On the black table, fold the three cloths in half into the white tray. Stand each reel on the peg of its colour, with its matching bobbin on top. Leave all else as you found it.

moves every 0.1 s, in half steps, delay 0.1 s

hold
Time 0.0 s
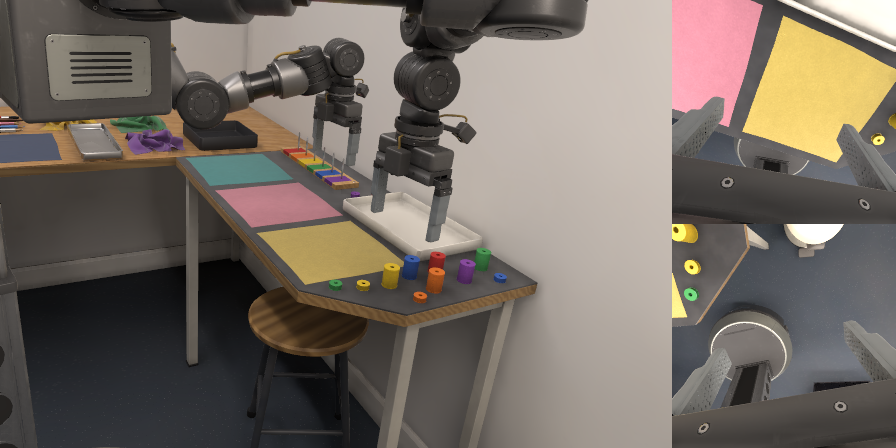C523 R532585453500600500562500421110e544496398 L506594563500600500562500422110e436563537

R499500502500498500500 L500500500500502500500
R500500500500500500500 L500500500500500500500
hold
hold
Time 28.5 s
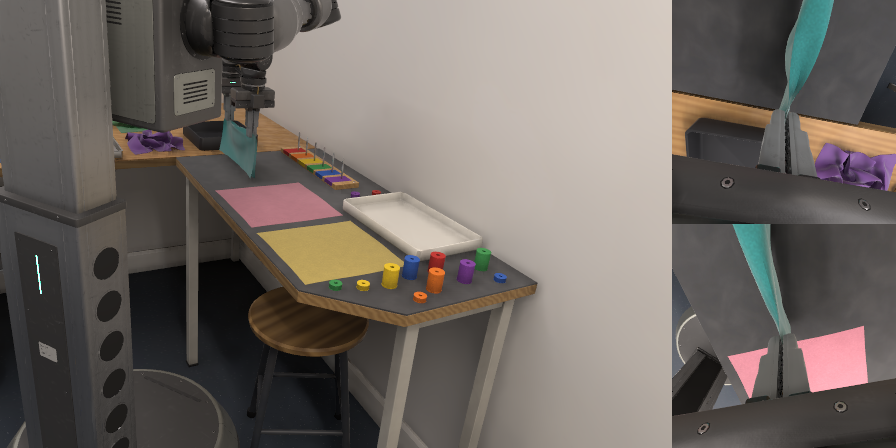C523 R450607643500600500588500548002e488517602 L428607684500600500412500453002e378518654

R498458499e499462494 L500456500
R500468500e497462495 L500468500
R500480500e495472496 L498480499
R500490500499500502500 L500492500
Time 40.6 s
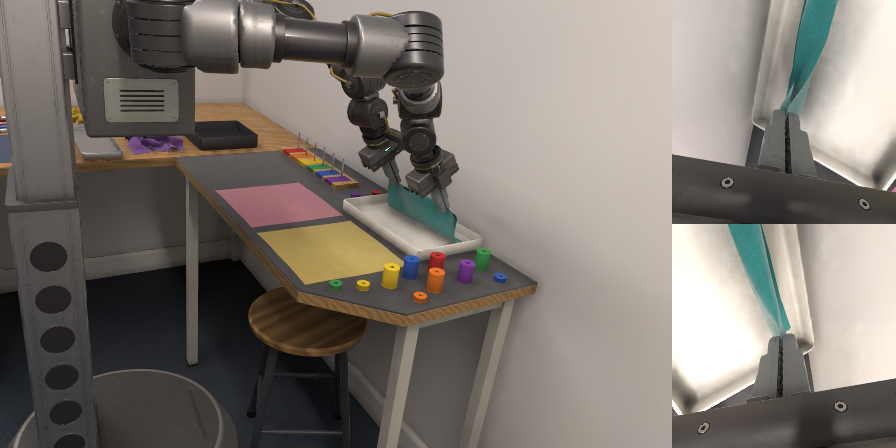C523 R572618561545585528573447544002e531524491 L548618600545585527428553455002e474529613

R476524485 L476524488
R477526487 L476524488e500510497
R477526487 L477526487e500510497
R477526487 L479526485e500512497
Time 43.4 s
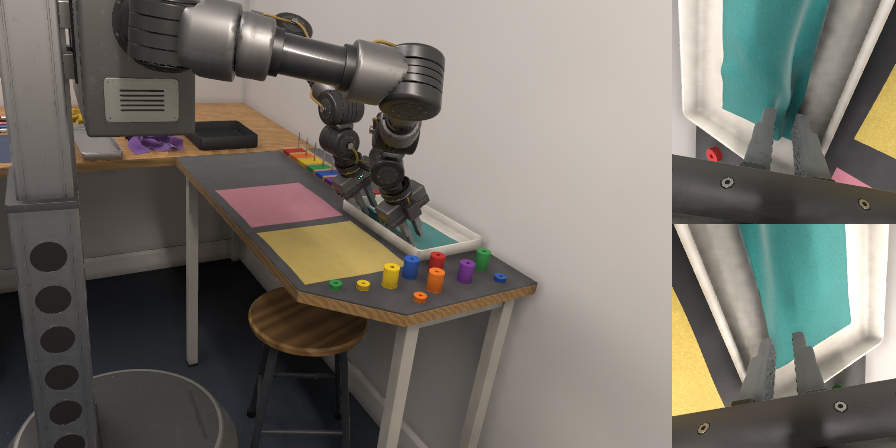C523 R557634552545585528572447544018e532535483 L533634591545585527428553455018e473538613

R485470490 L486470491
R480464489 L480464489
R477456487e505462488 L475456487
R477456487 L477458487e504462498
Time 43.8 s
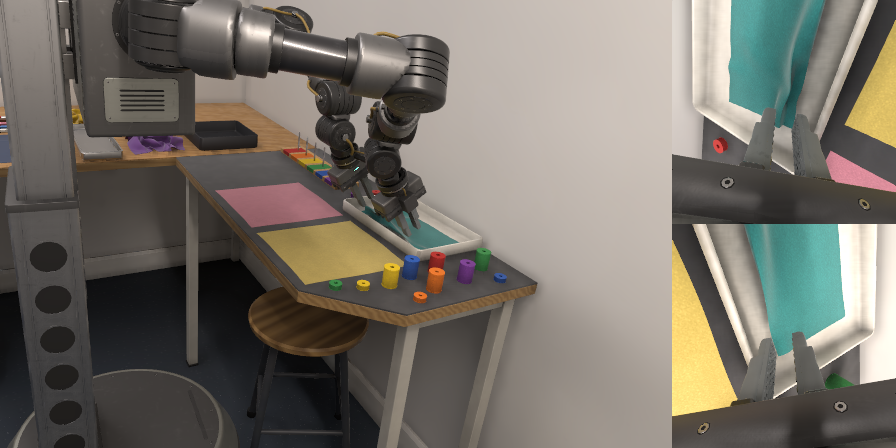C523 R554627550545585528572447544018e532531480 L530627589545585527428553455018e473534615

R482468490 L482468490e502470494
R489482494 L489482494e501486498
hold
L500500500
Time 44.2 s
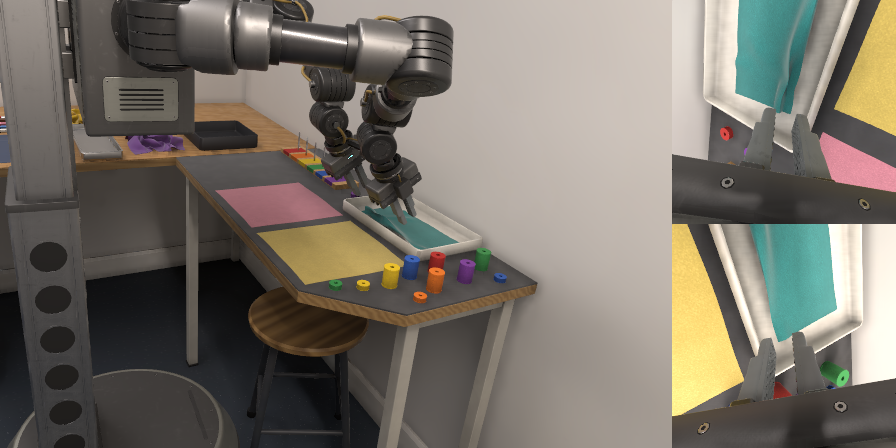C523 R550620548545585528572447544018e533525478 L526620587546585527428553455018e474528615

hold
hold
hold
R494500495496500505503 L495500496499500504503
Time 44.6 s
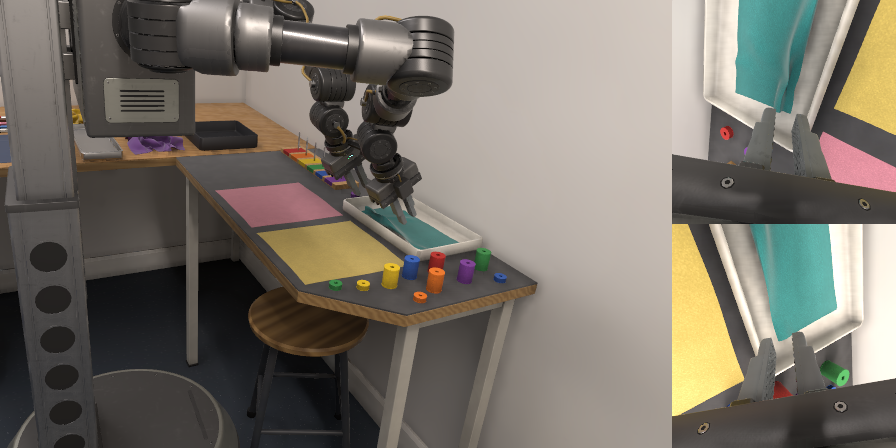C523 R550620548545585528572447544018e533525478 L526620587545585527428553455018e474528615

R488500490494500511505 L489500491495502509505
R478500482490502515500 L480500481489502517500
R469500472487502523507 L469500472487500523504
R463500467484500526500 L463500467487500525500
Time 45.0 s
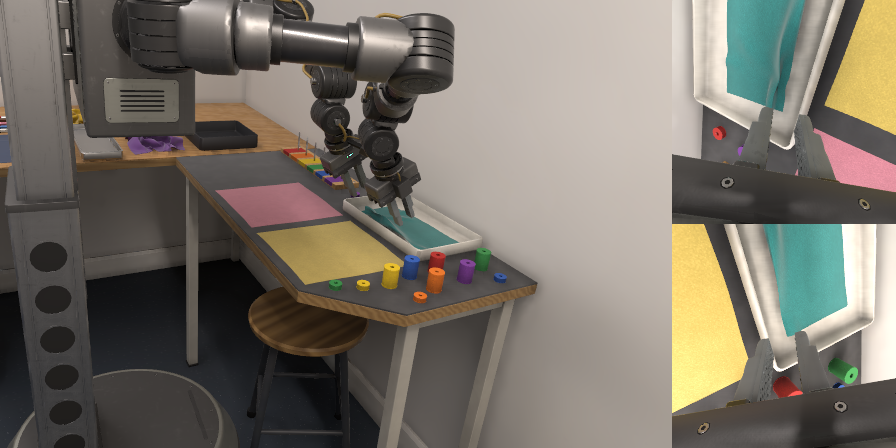C523 R548620545539589524576454546023e533524478 L524620585540589523424546454023e473528615

R460500464484502526503 L460502464486502527500
R458502463485502524500 L461502463485502524500
R457502461488502524503 L458502463487500523505
R452504458488502521500 L455506460488502521500e502496491
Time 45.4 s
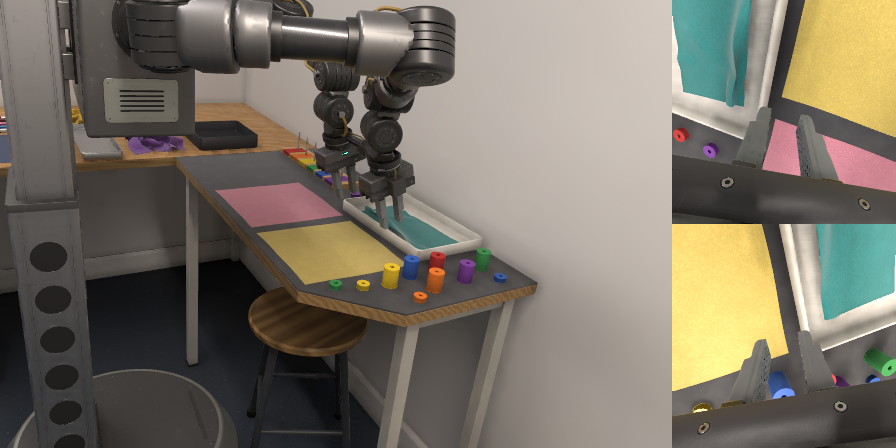C523 R539621538522597513583474549029e533521477 L516621577523597513417526451026e473528615

R449512452489502520504 L450512454488502521504e505490481
R442530447489502520500 L446528450489502520500e506510477
R438548443489502520500 L442546447490502518500e503536477
R447554454492502516500 L449556455493502515500e500548482
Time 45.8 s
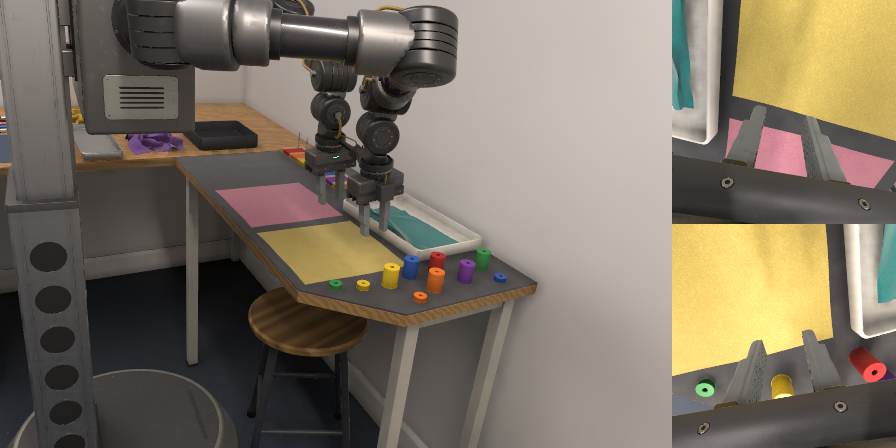C523 R528624528508600505586491550036e533522474 L505624567508600505414509450035e474528612

R466550472495500509500 L467550470494502511500e499540486
R482544485496500505500 L482544485
R492534494 L494534495
R498526499 L500526500
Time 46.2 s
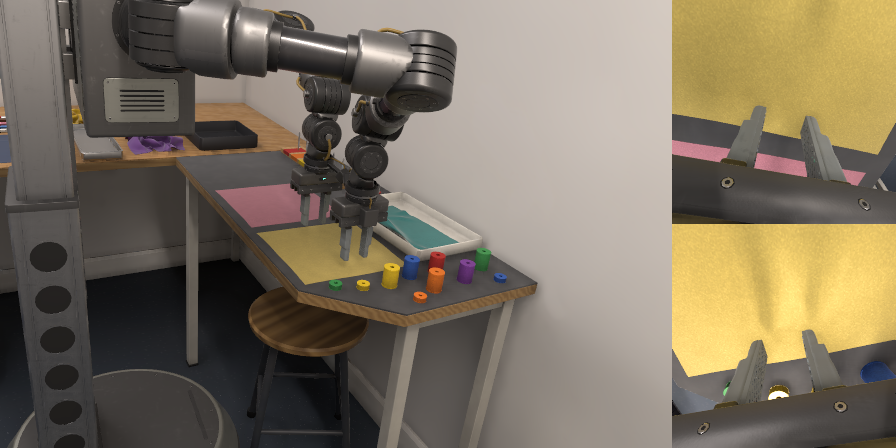C523 R520635520500600500587500549036e533530472 L498635560500600500413500451035e474537608

R500524500 L500522500
R502516501 L500514500
R500508500 L500508500
hold
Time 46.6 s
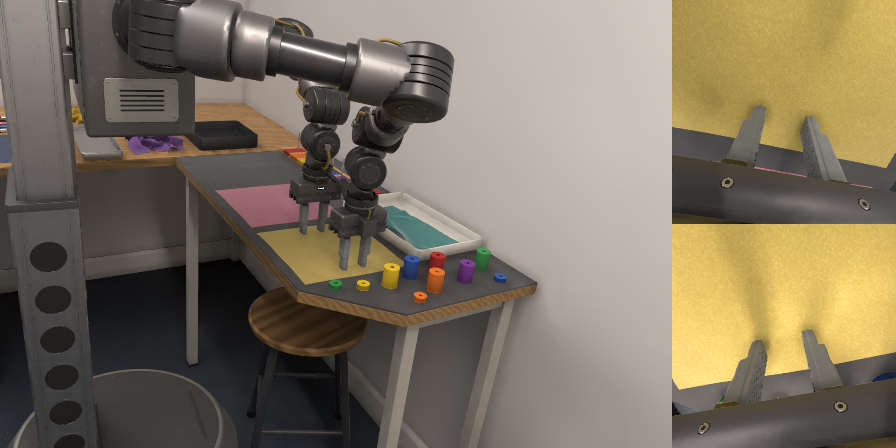C523 R520639520500600500587500549036e532534472 L498639560500600500413500451035e474541608

R500506500
hold
hold
R499506502500500500495 L500504500500500500495
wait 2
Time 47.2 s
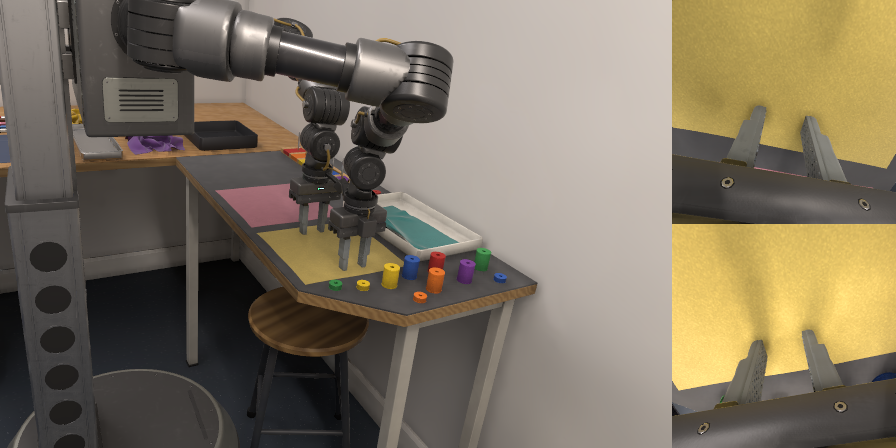C523 R520639520501600500587500549035e532534472 L497639560500600500413500451031e474541608

R500504500
R500504500502500501497 L502504501500498500497
Re500494503
L502504501500500500500
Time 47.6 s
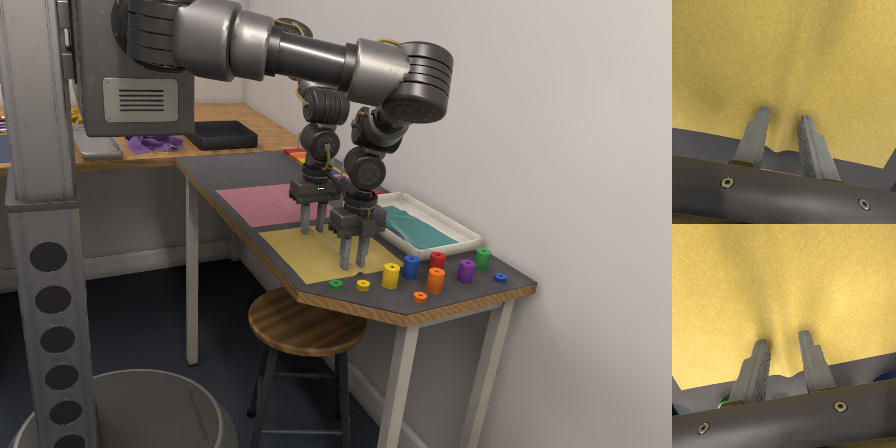C523 R520639520500600500587500549029e532534472 L497639560500600500413500451028e474541608

hold
hold
R500504500500500500496 L499504502500500500497
hold
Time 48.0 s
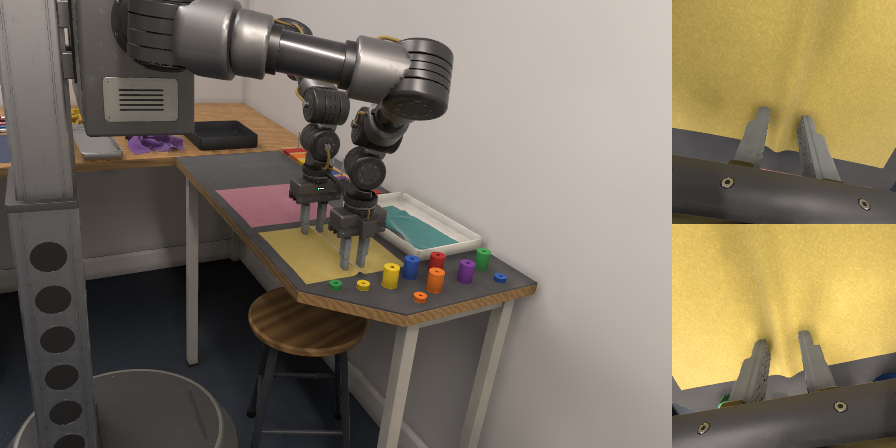C523 R520639520500600500587500549026e532533473 L498639560500600500413500451026e474541608

hold
R500504500500500500496 L502504501500500500496
hold
hold
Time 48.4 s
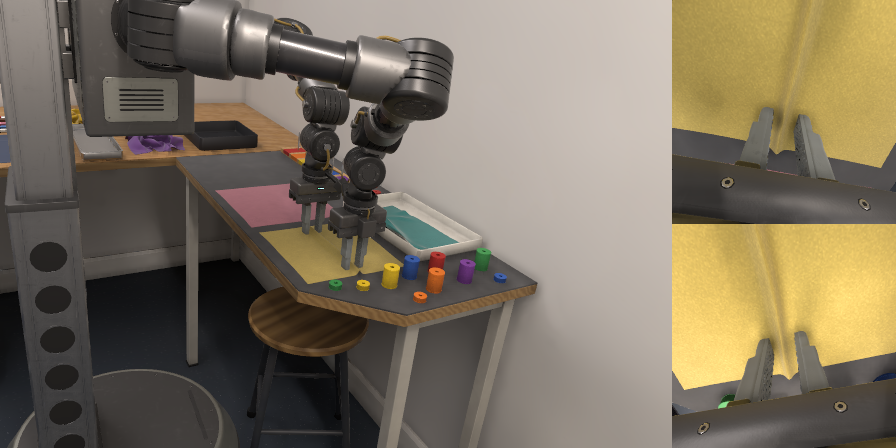C523 R520639520500600500587500549022e532533473 L498639560500600500413500451022e474541608

R500504500499500502496 L500504500500500500496
hold
hold
R500504500500500500497 L500504503500500500497
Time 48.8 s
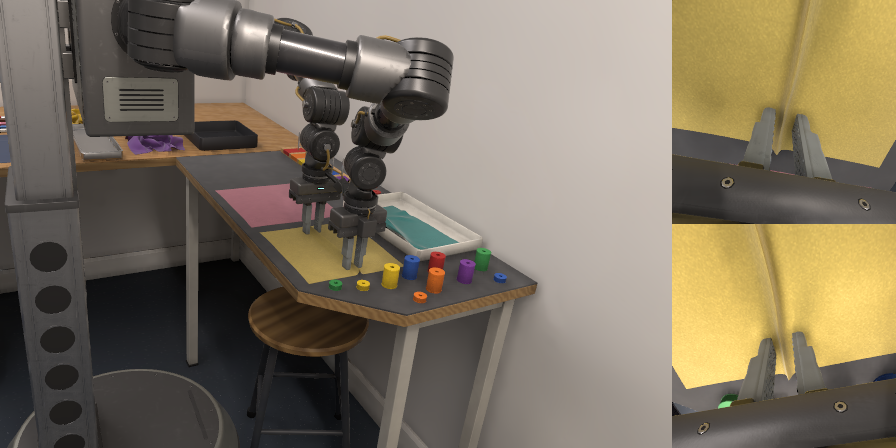C523 R520639520500600500587500549018e532533473 L497639560500600500413500451018e474541608

hold
hold
R500504500500500500496 L500504500500498500496
hold
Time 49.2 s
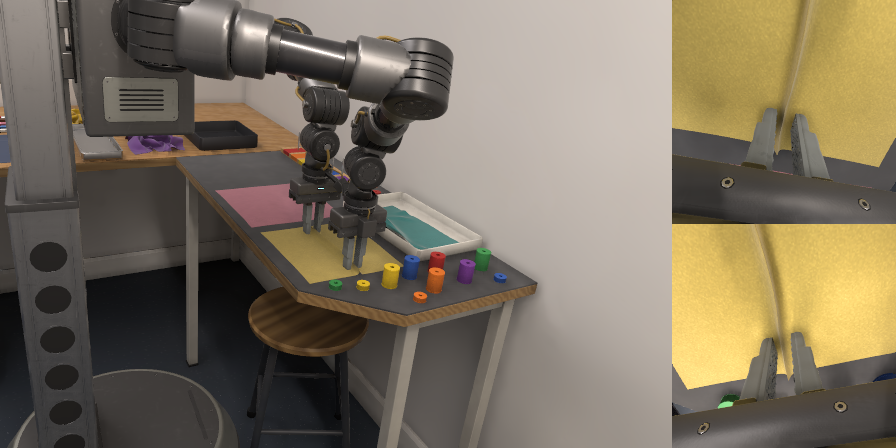C523 R520639520500600500587500549012e532533473 L497639560500600500413500451012e474541608

hold
R498504499500500500494 L502504501500500500494
R498504499500500500494 L502504501500500500494
hold
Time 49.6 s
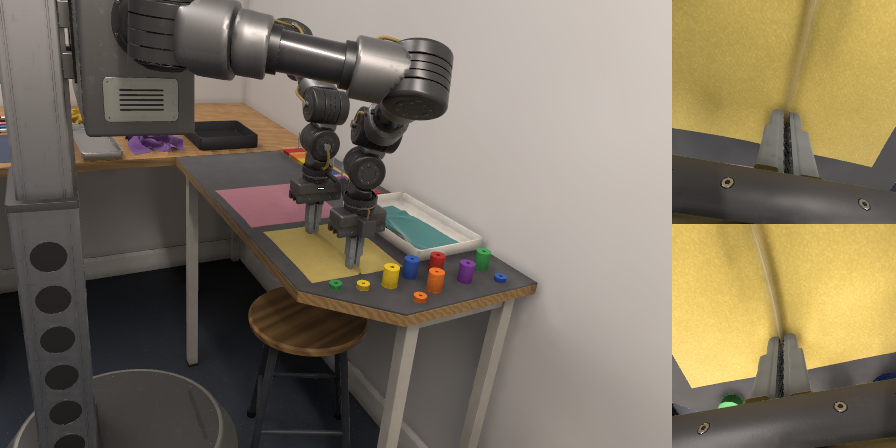C523 R520639520500600500587500549003e532533473 L498639560500600500413500451004e474541608

R501504498499500502495 L500504500500500500495
hold
R500504500500500500500
hold
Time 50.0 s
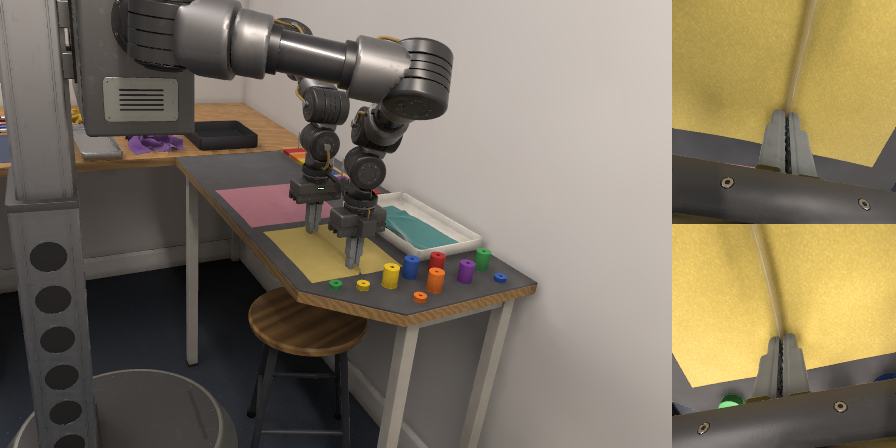C523 R520639520500600500587500549002e532533473 L498639560501600500413500451002e474541608

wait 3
R501502498 L499502502
R501498498 L499498502
R500490500 L500490500
R500480500 L500480500
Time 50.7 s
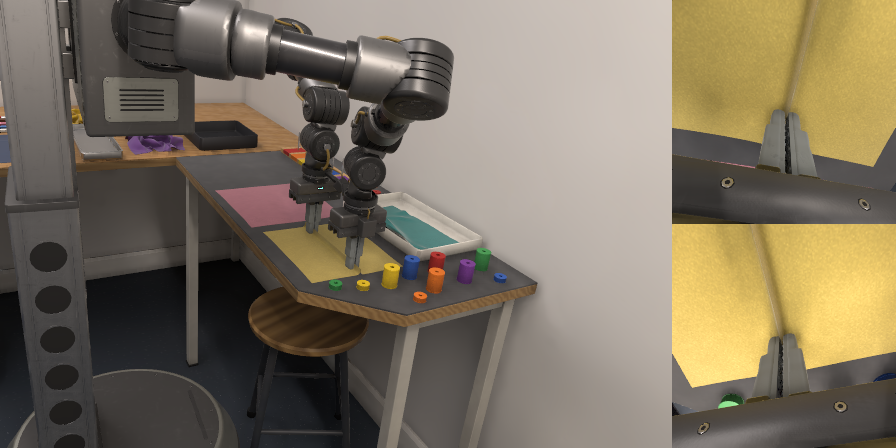C523 R520639520500600500587500549002e532533473 L498639560500600500413500451002e474541608

R500470500 L498472499
R500462500 L499464502
R500454500 L499454502
R500444500 L500446500
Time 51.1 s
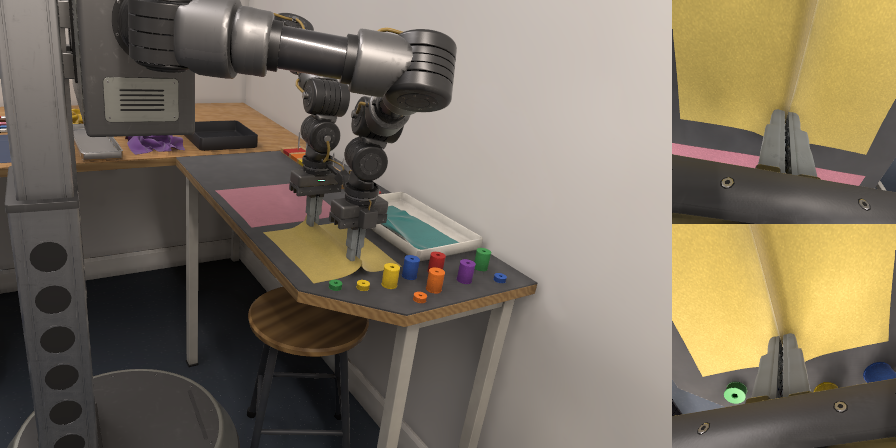C523 R520633520500600500587500549002e533529472 L498633560501600500413500451002e474537609

R498436499 L500436500
R498432499 L500432500e503434503
R499434502 L500432500
R503434503 L502434501e499434502
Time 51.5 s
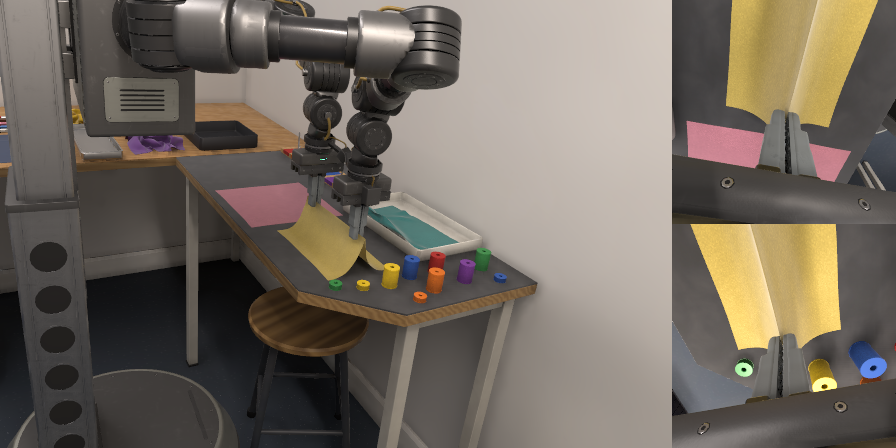C523 R520620520500600500587500549002e533520469 L498620560501600500413500451002e475527611

R509434508 L508436506e496434502
R515438513 L515438513e494430498
R520448517 L522446518e493442499
R527460520500498500500 L527460520
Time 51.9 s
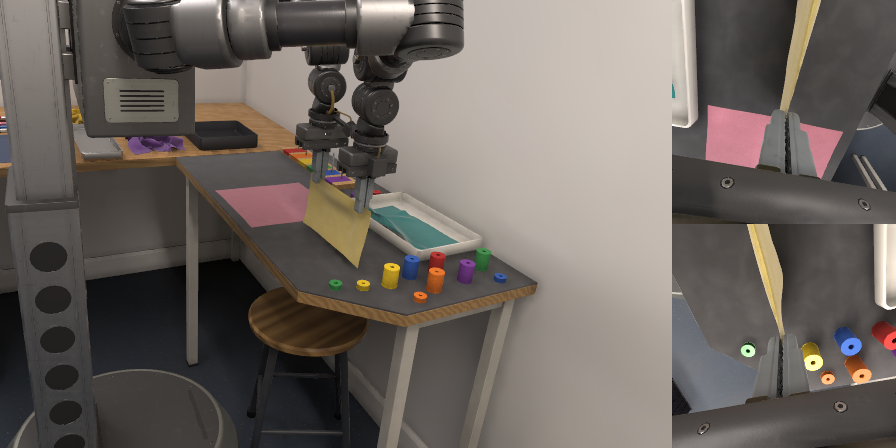C523 R522606521500600500587500549002e532510468 L499606561500600500413500451002e474512611

R535470526 L534472525
R544478534503500497500e497480523 L543478533503500497500
R552484538502500494500 L551482539504498495500
R555486540504498493500 L553486539504498495500
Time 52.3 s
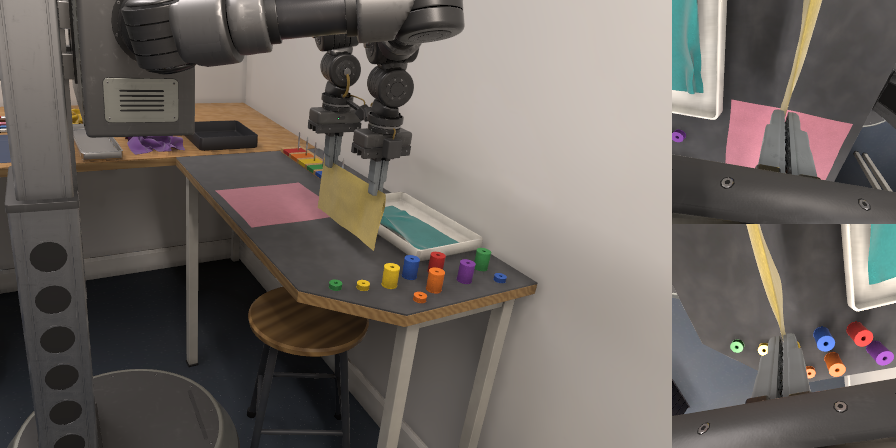C523 R529599527500600501587499549002e531504471 L506599567501600500413501451002e473506612

R554490542504498493500 L553492539504500493500
R555496540505500491500 L553496539506500489500
R553500539507500488500 L552500541507498488500
R553500539508500484500 L552500538508498484500
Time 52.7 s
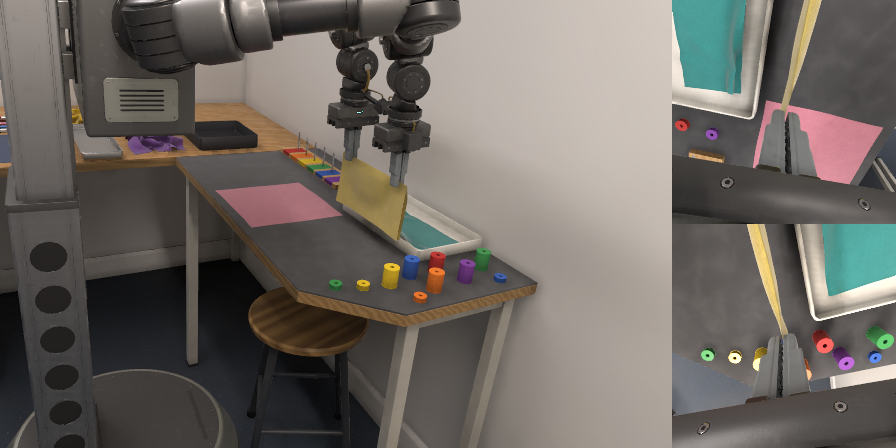C523 R541597536505600503586494550002e530504478 L518597575506600503414507450002e472505612

R553500539511500480500 L552500538511500480500
R553500539512498479500e500504513 L552500541511500480500
R552500541511498480500e499504517 L553500539511500480500
R553502539510500482500e499506520 L552502538510500482500
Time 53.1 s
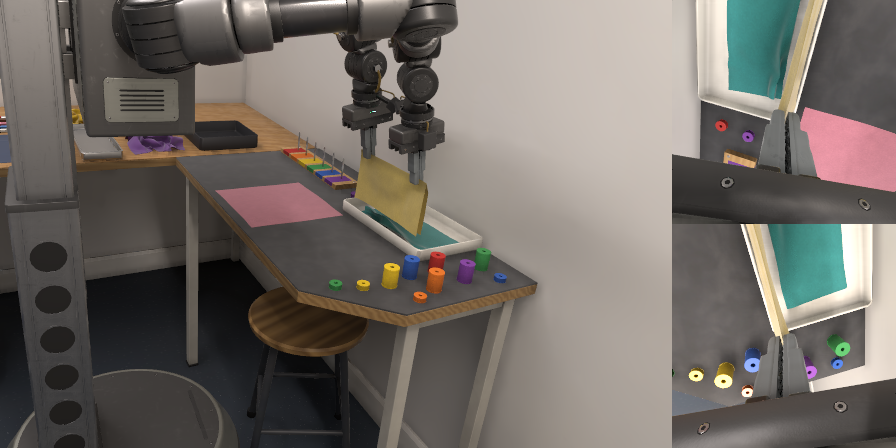C523 R552597544518598511584479550002e530505482 L529597584518598510416521451002e473506612

R553506539510500482500 L551506539510498482500
R553508539511500480500 L551508539510498482500
R552510538511498483500 L550510536510500482500
R552512538510498485500 L550510536510500485500
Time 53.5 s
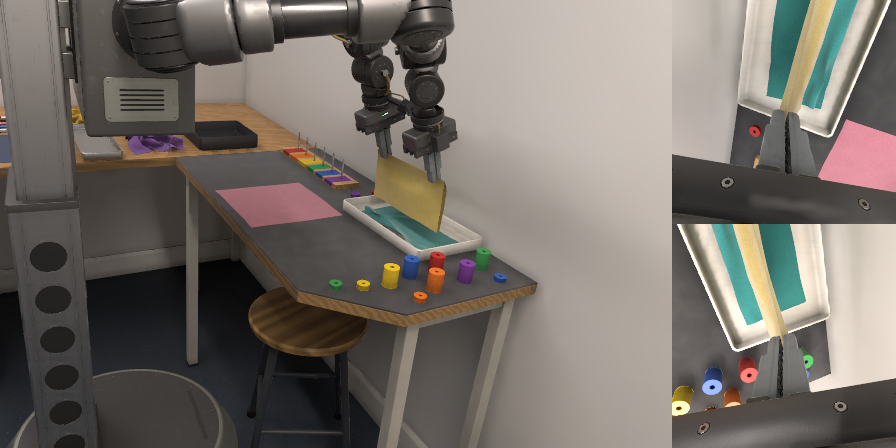C523 R564598553530594517581465548002e530508486 L540598593530594518420535452002e473508611

R552512538510500485500 L550512536509498486500
R549514538509500486500 L549514538507498485500e506538499
R546514535507500488500 L546514535506500487500e506538499
R541514532506498489500 L540516530506500489500e503536497
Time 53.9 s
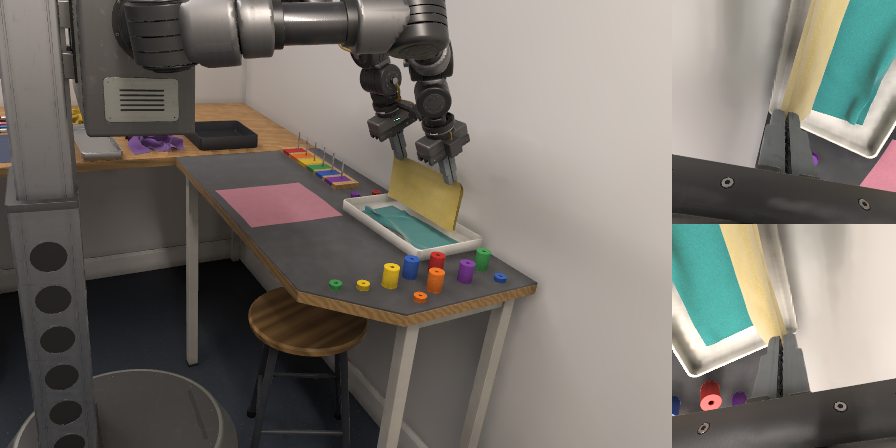C523 R575601561539589524576454546002e530514491 L551601601539589524424546454002e474514610

R534512525505498491500 L532512524505500491500e506532492
R526510519504500493500 L524510518505500494500e504528493
R517506511 L517506511e500522497
R509504508 L509504508e500518500
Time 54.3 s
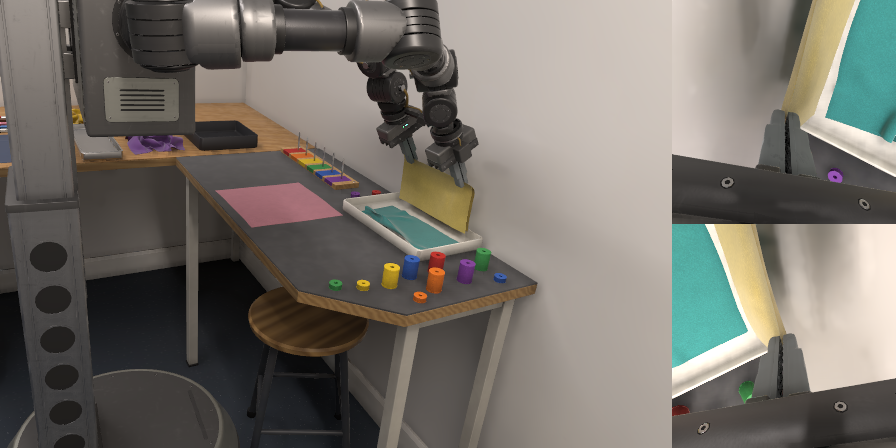C523 R582604567544585527573448545002e529518497 L558604606544585527427552456002e475521609

R503502505501500498500 L503502505500498497500e500508503
hold
hold
hold
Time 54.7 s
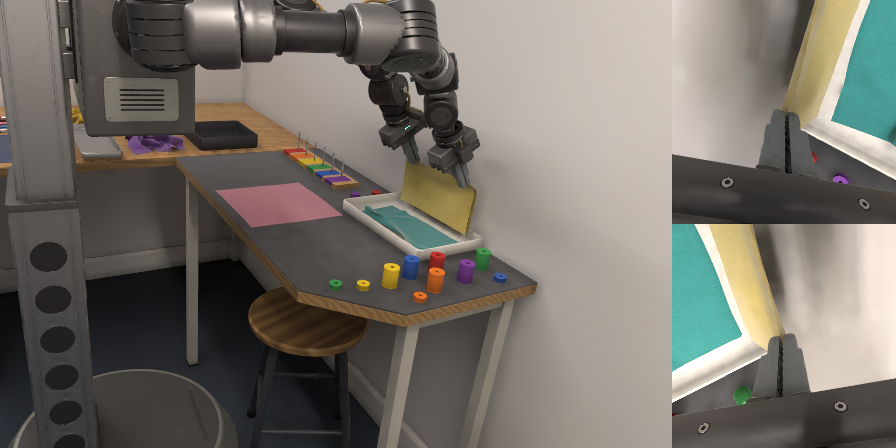C523 R584605568545585527572447544002e529519498 L560605607545585528428553455002e475523609

hold
L500500500
hold
hold
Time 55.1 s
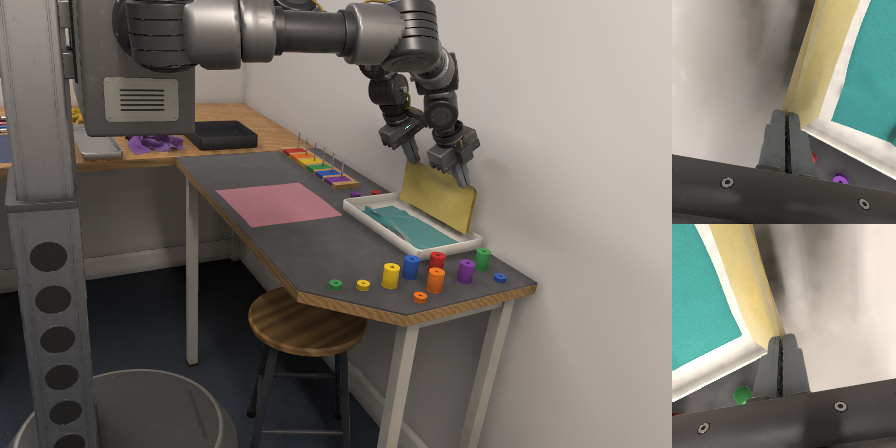C523 R584605568545585528572447544002e529519498 L560605607545585528428553456002e475523609

R500504500 L500504500
R498508499 L498508499
R497516497 L497516497
R494522495 L493522496
R486524491 L485524493
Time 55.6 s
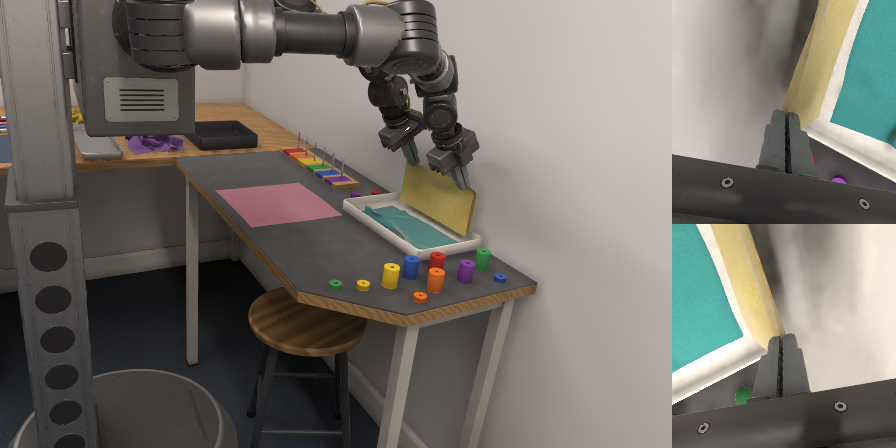C523 R583606568545585528572447544002e529521498 L560606607545585528428553456002e475525609

R479522488 L480520489
R475518487 L476518485
R473518486 L473518486
R474520484 L473520486
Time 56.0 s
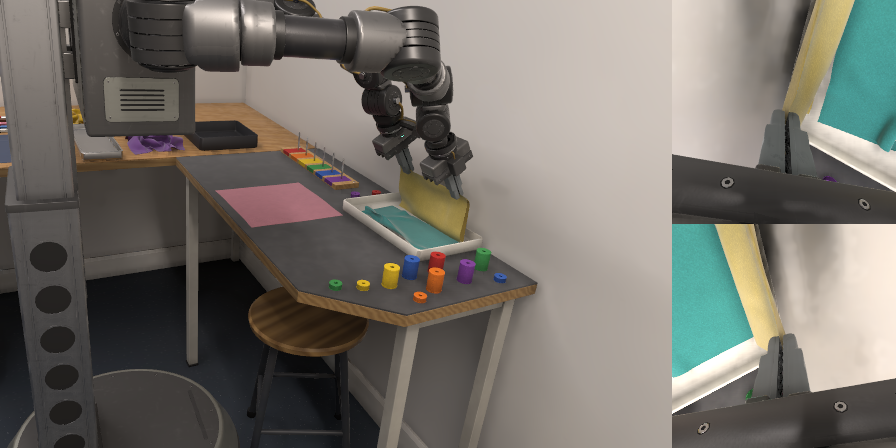C523 R579611566545585528572447544002e530523495 L556611605546585528428553456002e475527611

R476522485e503504487 L476522485
R476522485e505504488 L476522485
R477520487e505506488 L476522485
R477522487e505508488 L476522485
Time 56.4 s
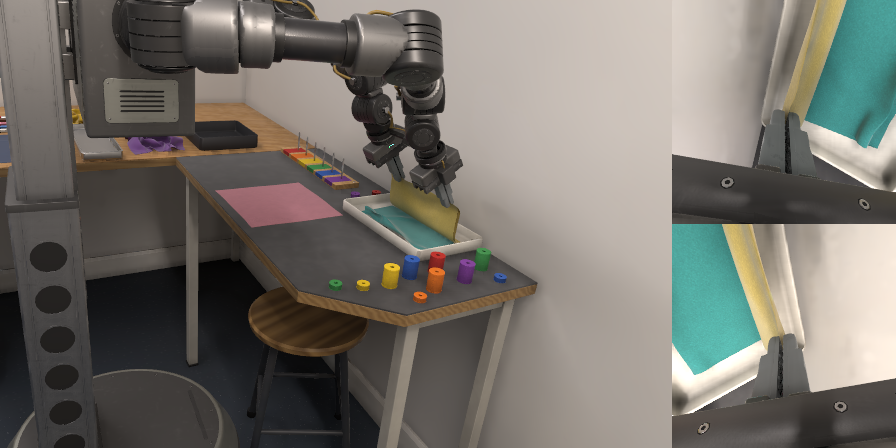C523 R574616562545585528572447544002e531524491 L550616602545585528428553456002e474528613

R476526485 L476524485
R477524487 L477524487
R477524487 L478524489
R477524487 L478524489
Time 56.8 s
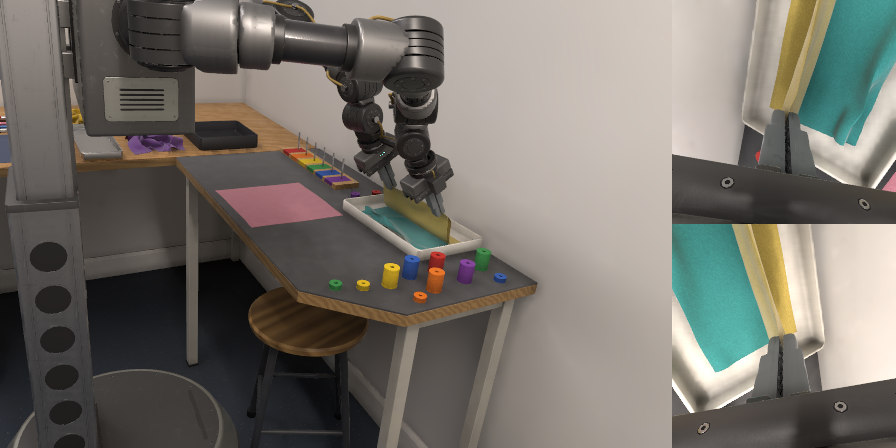C523 R569621559545585528572447544002e531526489 L545621598545585528428553455002e474531614

R477526487 L479524488
R479526488 L477526487
R479526488 L477526487
R479524488 L479526488e501510493
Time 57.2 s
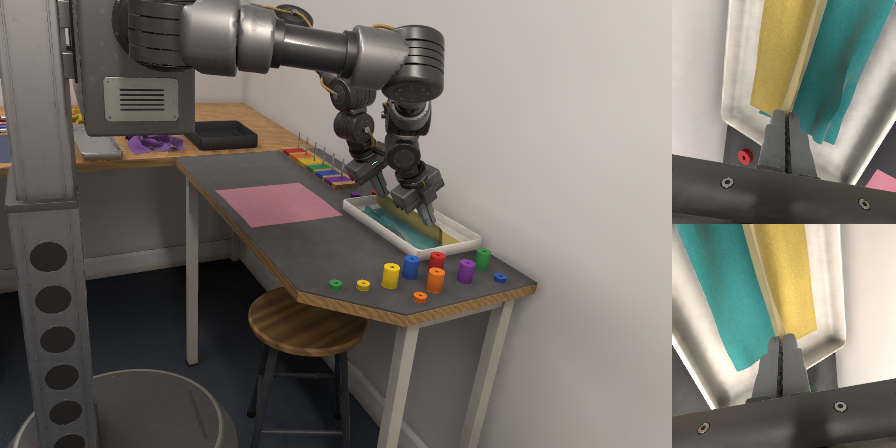C523 R565626556545585528572447544002e532530487 L541626596545585528428553456002e473535614

R479526488 L479526488e501510493
R480524489 L480522489
R485520490 L485518490
R489512494 L489514494
